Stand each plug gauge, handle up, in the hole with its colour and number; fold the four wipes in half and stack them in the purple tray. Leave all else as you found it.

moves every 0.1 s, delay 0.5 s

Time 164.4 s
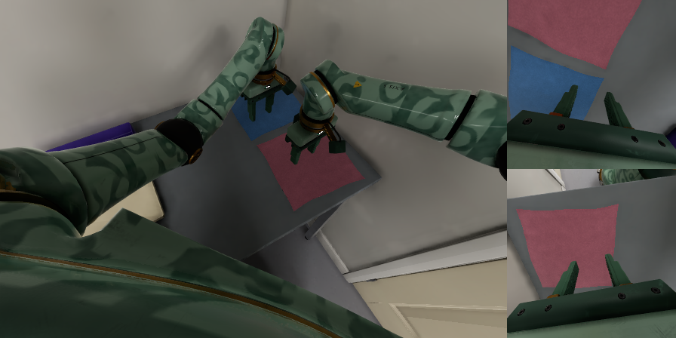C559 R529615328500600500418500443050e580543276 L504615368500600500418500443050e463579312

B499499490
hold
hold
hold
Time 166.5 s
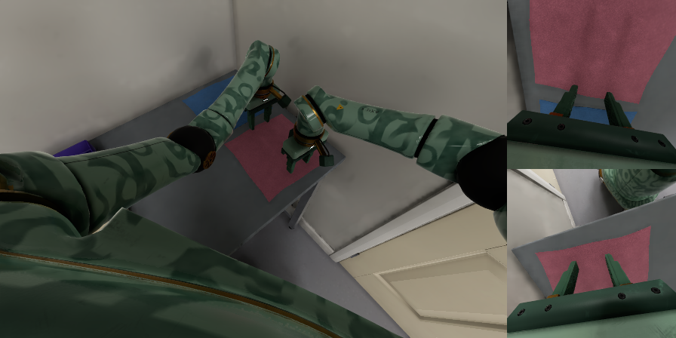C559 R528631330500600500417500444050e573553277 L503631371500600500417500444050e468580308

R500505500 L500504500
R500504500 L500503499
L500502499
R500502499
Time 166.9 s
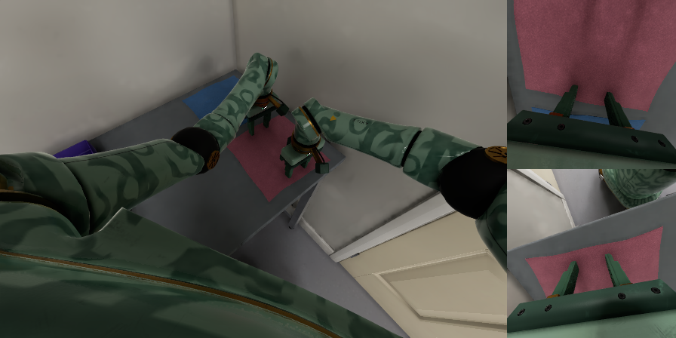C559 R528638330500600500417500444050e571557277 L503637372500600500417500444050e470580307

hold
hold
R500502500500500500494 L500501499500500500494
hold
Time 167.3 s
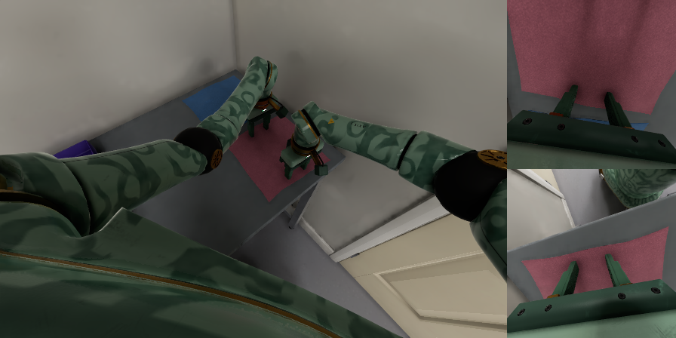C559 R528640330500600500417500444050e570558277 L503639372500600500417500444050e471580307

hold
hold
hold
hold
hold
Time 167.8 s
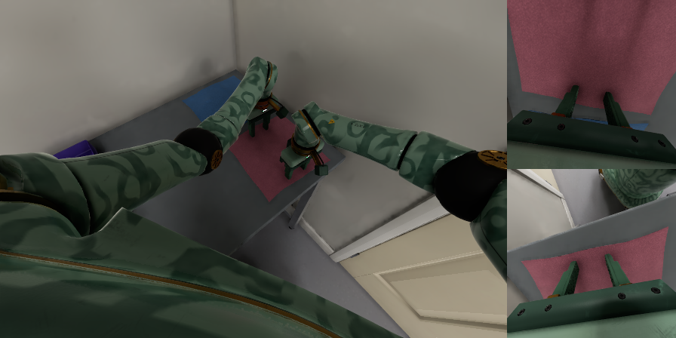C559 R528640330499600500417499444044e570558277 L503639372500600501417501444044e470580307

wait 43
R501502500501500499494 L500501499499500500494
hold
R501502500500500500500
R501502501500500500497 L499501500500500501497
hold
hold
R501502500501500499496 L499501500500501500496
hold
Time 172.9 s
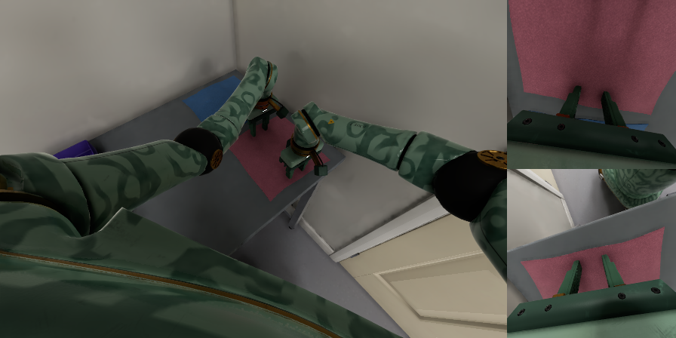C559 R528640330500600500417500444039e570558277 L503639372501600500417500444039e471580307

hold
hold
R501502501500500500493 L499501499499499500494
hold
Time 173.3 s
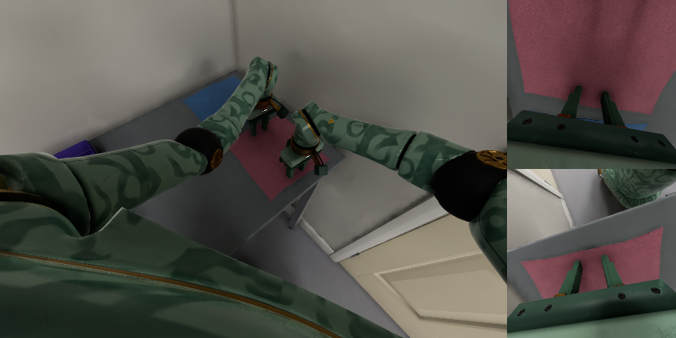C559 R528640330499600500417499444033e570558277 L503639372500600500417500444032e471580307

hold
hold
R502502501501500499494 L500501500500500501494
hold
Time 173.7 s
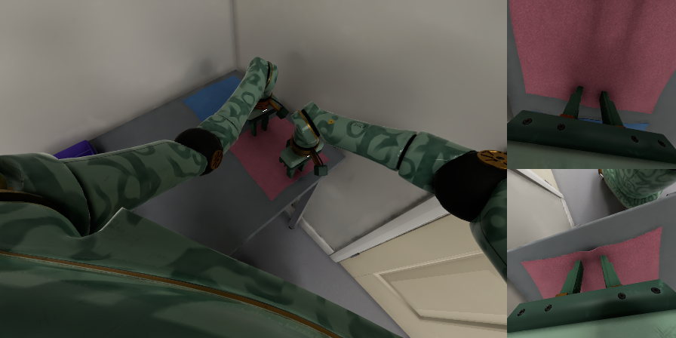C559 R528640330499600500417499444026e570558277 L503639372500600500417500444026e471580307

hold
hold
hold
hold
hold
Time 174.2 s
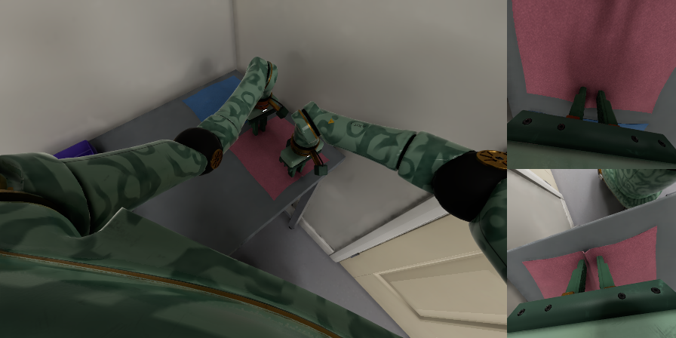C559 R528640330500600500417500444020e570558277 L503639372500600500417500444020e471580307

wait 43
R501502500500500500494 L499501500500501500494
hold
R502502500500500499497
hold
hold
L500501500500499500497
L499501500500499500493
hold
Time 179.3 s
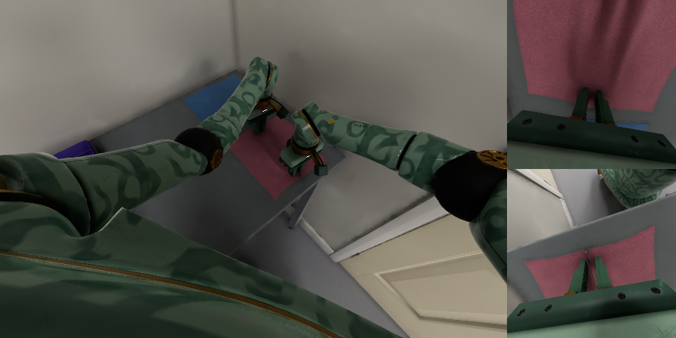C559 R528640330499600500417499444013e570558277 L503639372500600500417500445014e471580307

L499501500500500500506
R501502500500500500494 L499501500500500500495
R501502500500500500494 L499501500499500501493
R501502500500500500495 L499501500499500501495
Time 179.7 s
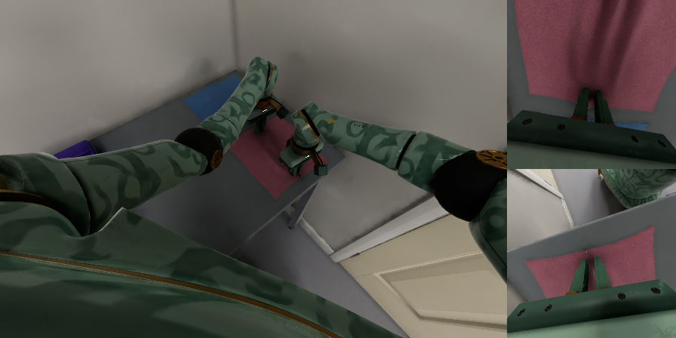C559 R528640330500600500417500444012e570558277 L503639372500600500417501444008e471580307

hold
hold
hold
hold
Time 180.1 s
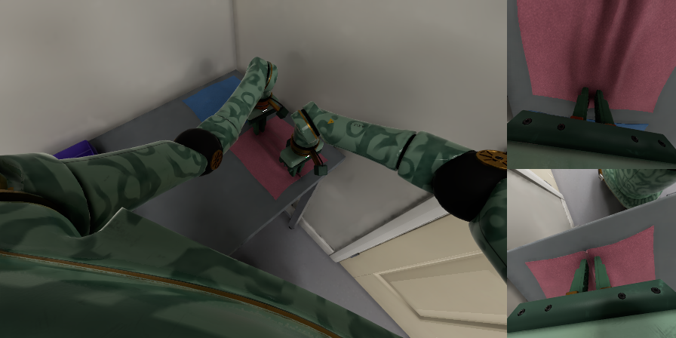C559 R528640330500600500417499444004e570558277 L503639372501600500417501444002e471580307

hold
L499500500500500500516
L499499500500500500524
L499498500
L500498500500500500510
L499496499
L498495498500500500504
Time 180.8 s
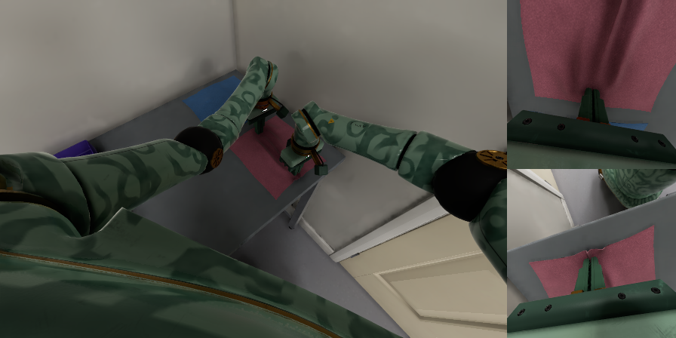C559 R528640330500600500417500444002e570558277 L503639372500600500417500444001e471579307

L497496497
L497498496
L497502497
L498504498
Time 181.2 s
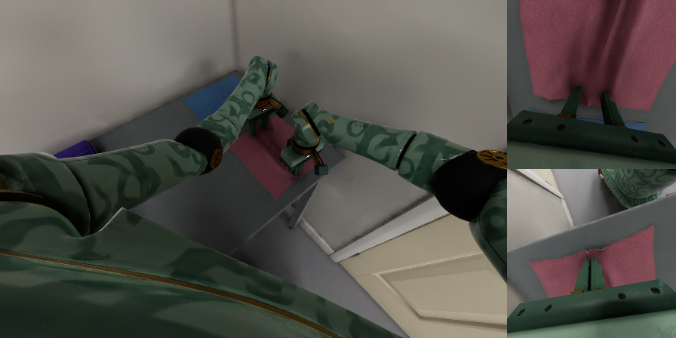C559 R528640330500600500417499444002e570558277 L503638372500600500417500444036e470580307

L499504499
L500504500
L500503500
hold
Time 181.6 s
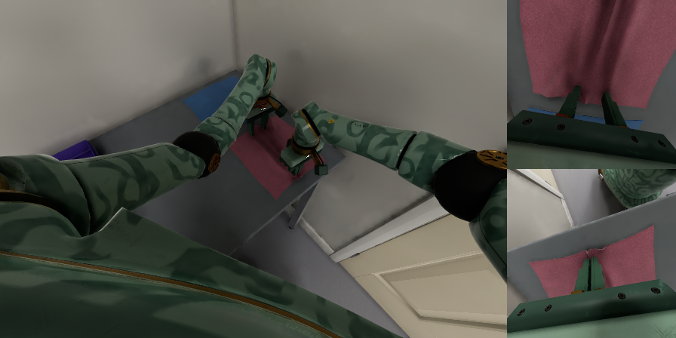C559 R528640330500600500417499444002e570558277 L502637371500600500417500444040e469582306

hold
L500501500500500500496
hold
hold
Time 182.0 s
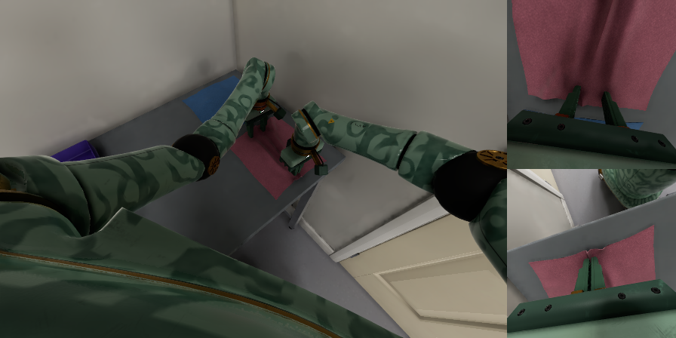C559 R528640330500600500417500444002e570558277 L501639371500600500417500444040e469582306

hold
hold
hold
hold
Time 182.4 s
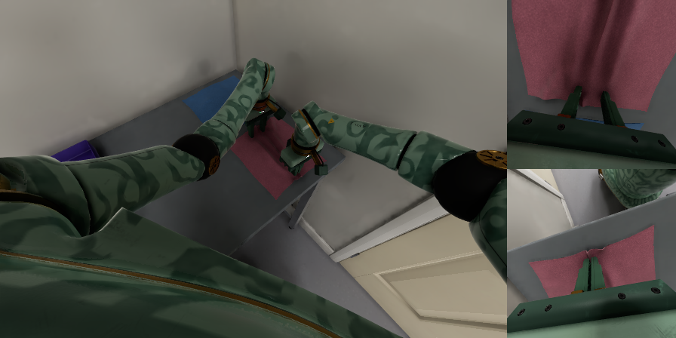C559 R528640330500600500417500444002e570558277 L501639371500600500417500444036e469582306

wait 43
L499501499500500500495
hold
hold
L500501500
L500501500500500501496
hold
L500501500500500500497
L500501499500500500490
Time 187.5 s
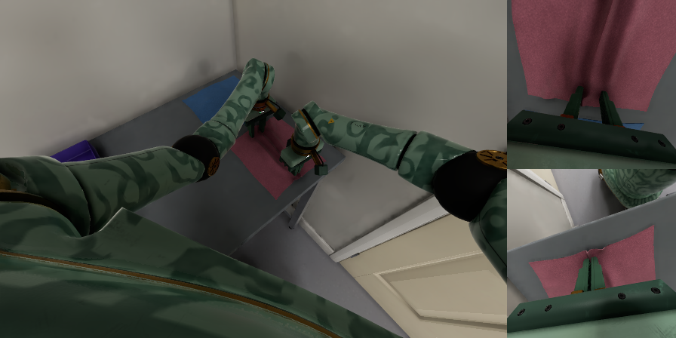C559 R528640330500600500417499444002e570558277 L501639370501600500417501444031e469583305

L499501499500500500497
L499501499499500500505
hold
L500501500
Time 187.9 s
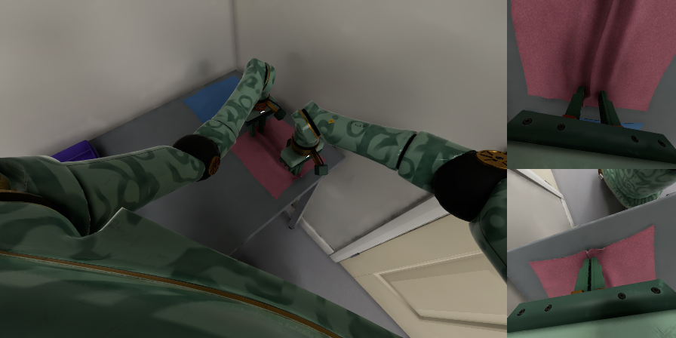C559 R528640330500600500417499444002e570558277 L501639371500600500417500444024e469583305

hold
L500501500500500500496
hold
hold
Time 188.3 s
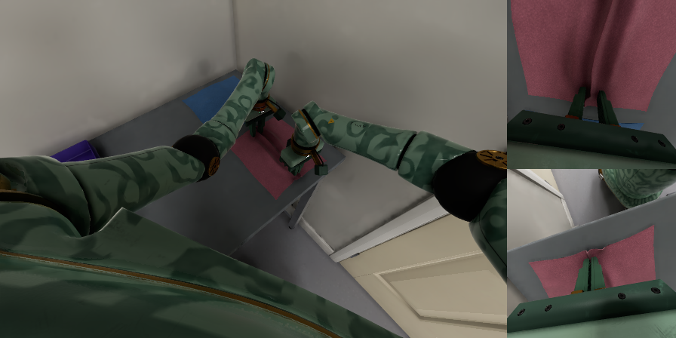C559 R528640330500600500417500444002e570558277 L501639370500600500417500444022e469583305

hold
L500501500500500500496
hold
L500501499500500500497
hold
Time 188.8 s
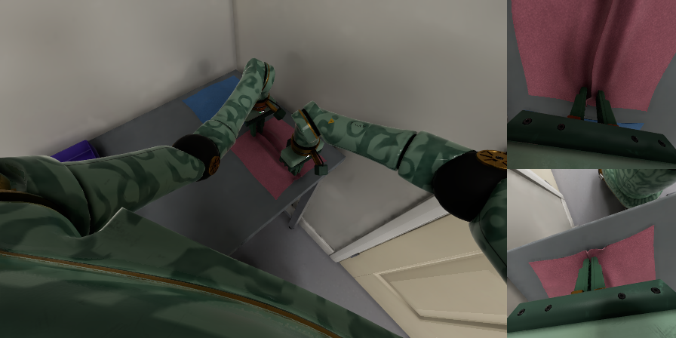C559 R528640330500600500417500444002e570558277 L501639371500600500417500444018e469582305

L500501499500500500494
L500501500500500500494
hold
hold
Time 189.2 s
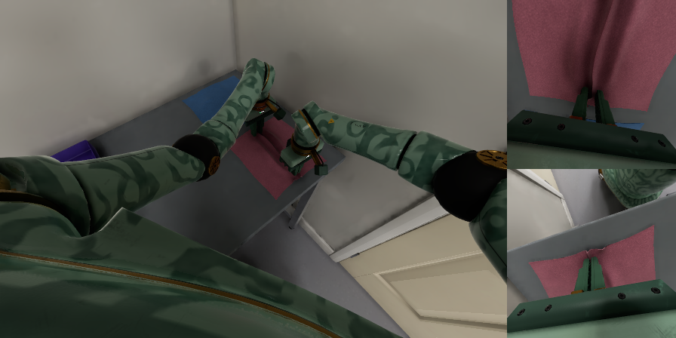C559 R528640330500600500417500444002e570558277 L501639371500600500417500444012e469583305

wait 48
R500499500 L500499499
R500497500 L500496499
R500492499 L500492500500500500495
R500488499 L500489500
R500486499 L500485500
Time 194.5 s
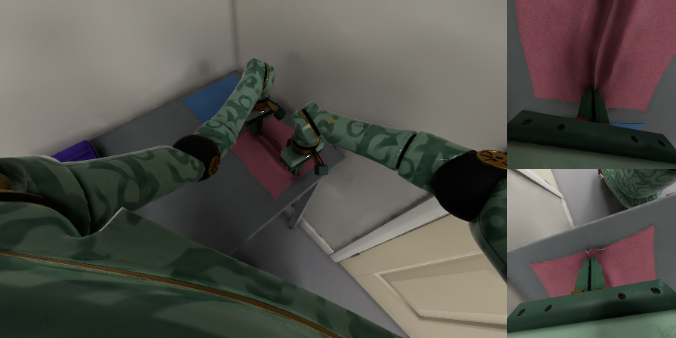C559 R528640330500600500417500444002e570558277 L501639371500600500417500444003e469583305

R500484500 L499483500
R500480500 L499481500
R500477500 L500478499
R501475500501499499500 L499475499501499499500
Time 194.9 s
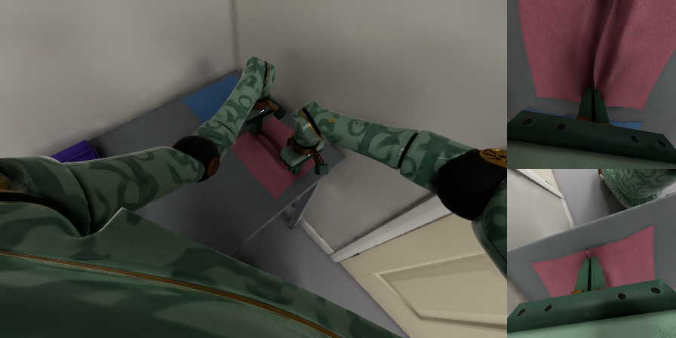C559 R528637330500600500417500444002e571556277 L501637370500600500417500444002e469583305

R501474500502498498500 L498474499502497498500e489500505
R502473501503496497500 L497473498502496497500e486502504
R503473502503495496500 L497473497503495496500
R504473502504494495500 L497473497504494496500
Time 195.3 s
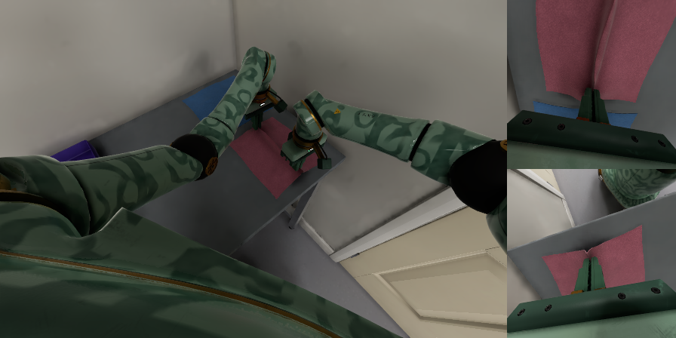C559 R528630330500600500417500444002e574551278 L501629370500600500417501444002e467582306

R504473503504494495500 L497473497504494496500
R505474503504494495500 L499474497504494495500
R508473504504494496500 L502474498504494495500
R513476506504495496500 L506476500503494496500
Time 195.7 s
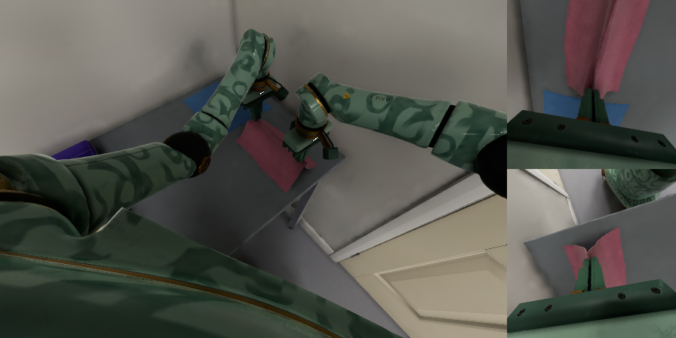C559 R529619330503600504420505441002e577543279 L500618370504600504420505441002e462584307

R518479507504495495500 L511478502504495496500
R522483508504494495500 L516482503504495495500
R524485509504494495500 L518486503504494495500
R524488509503495496500 L519490503504494496500
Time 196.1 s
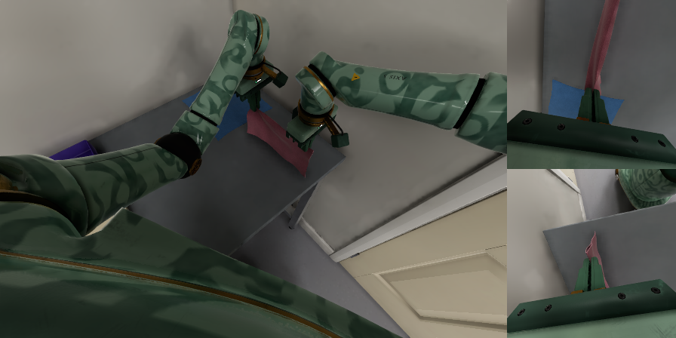C559 R531607332510599511426514434002e579534279 L500607369510599511426515435002e459584308

R523491509503495496500 L518491503504495497500
R521493508503496496500 L516492503504496497500e513497496
R517493507503497497500 L513493503504496497500
R514493506503497497500 L511494502503497497500
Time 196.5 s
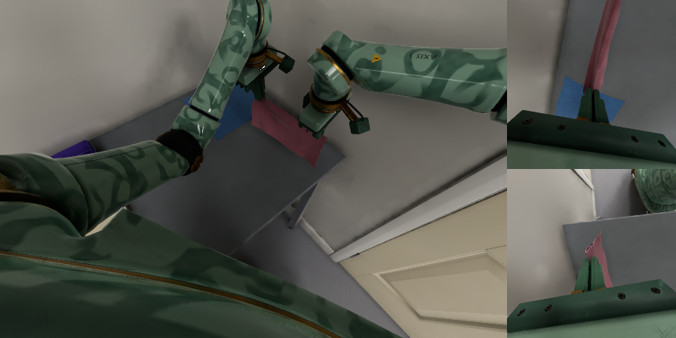C559 R539599335515597518433523430002e584527277 L505598370515597517433523430002e463582308

R512495504503497498500e508500496 L509495501502498498500
R509496503502498498500e506502497 L507496501502498499500
R507498502e504502498 L505498501501498499500
R503498501500499499500e501498499 L503499500501499499500
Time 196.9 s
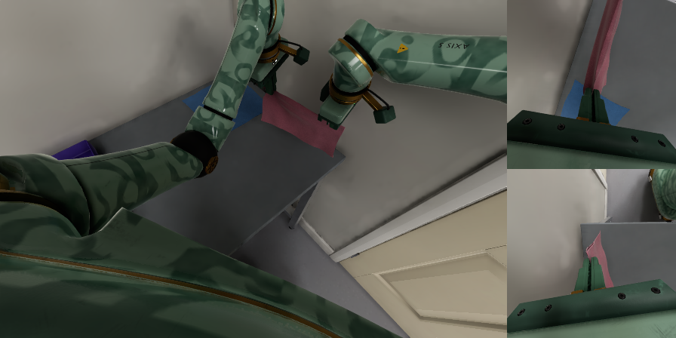C559 R549596339519595523439530427002e587525275 L512595371519595523439530427002e470581306

R501499500
L499499499
hold
hold
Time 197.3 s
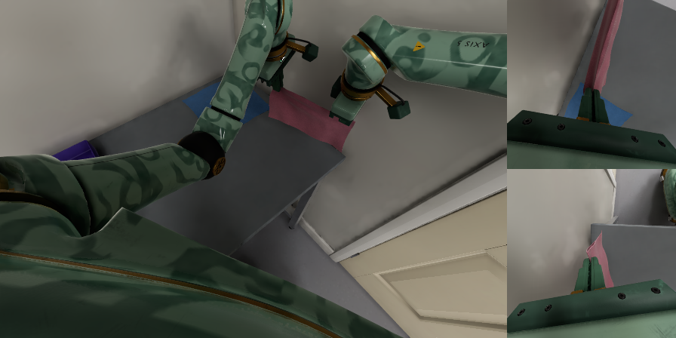C559 R553594341521594527442534426002e590525274 L516593372520594527442534425002e473581305

hold
hold
hold
B500500501
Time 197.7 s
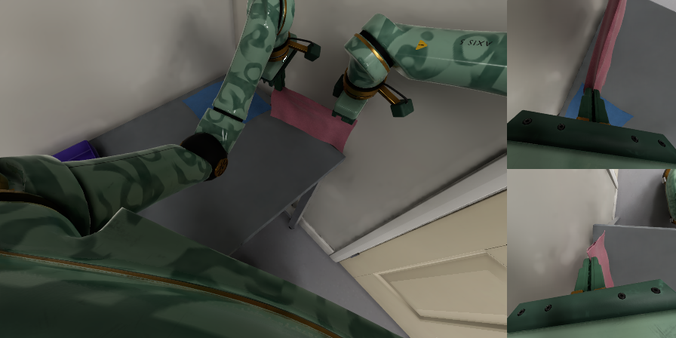C559 R554594341521594527443534425002e590524274 L516593372521594528443535425002e473581304

B500500505
B500501513
B501502521
B501502528
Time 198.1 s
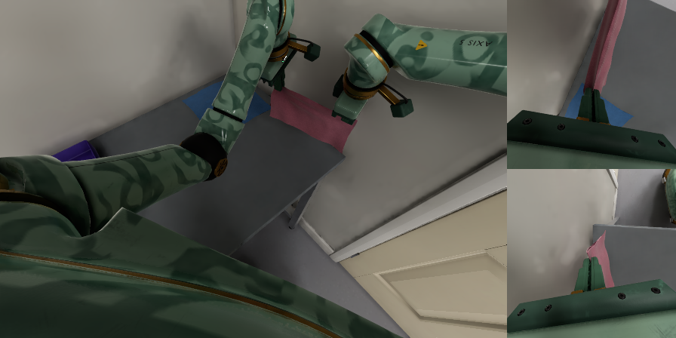C559 R554594341521594527443534425002e590524274 L516593372521594527443534425002e473581304

B501502536
B502503543
B502503549
B502504556
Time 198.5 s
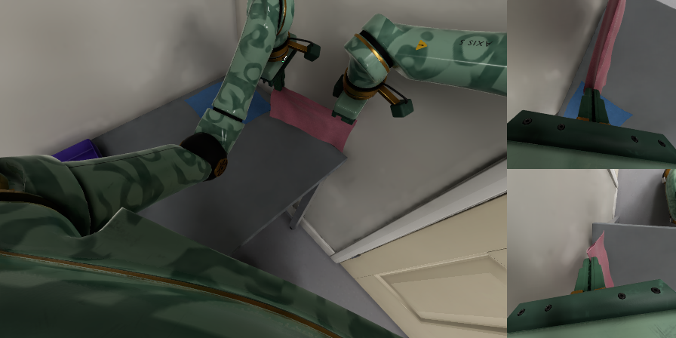C559 R554594341521594527443534425002e589524275 L516593372521594528443534425002e472581305

B502505562
B502505567
B502505572
B502505575
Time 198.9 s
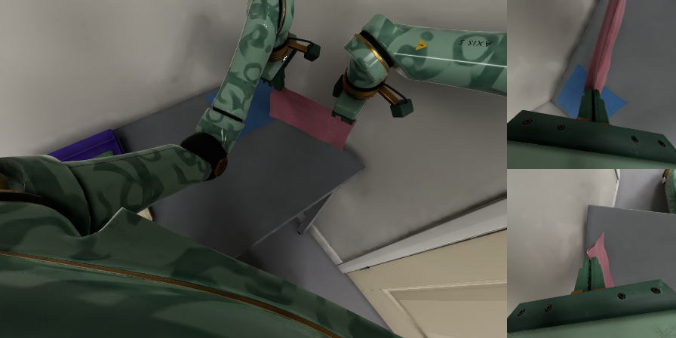C559 R554594341521594527443534425002e588524276 L516593372521594528443535425002e471581304

B502505579
B503506582
B503506583
B502506585
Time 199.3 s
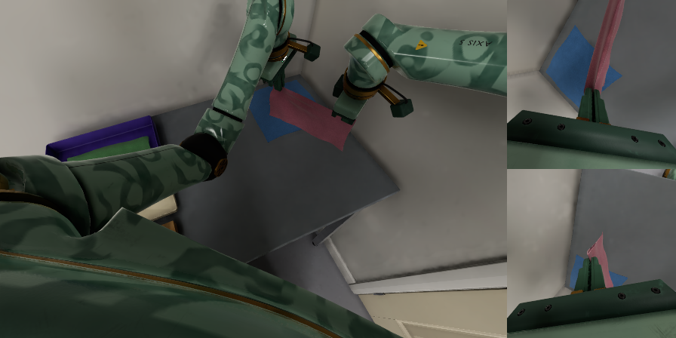C559 R554594341521594527443534425002e588524276 L516593372521594528443534425002e470581304

B502506585
B503506584
B503505583
B502505582
